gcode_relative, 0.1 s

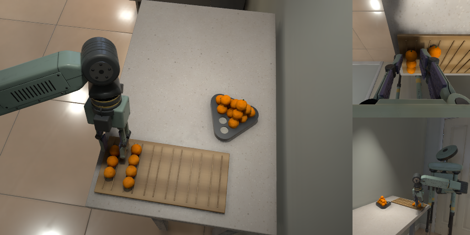R 577 -158 47, -34 6 -94, -18 -98 0, 39. Camera 330 -307 713, 43 -1 -90, -3 -100 0

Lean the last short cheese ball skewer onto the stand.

G91 G1 X0.4 Y0.1 Z-1.7
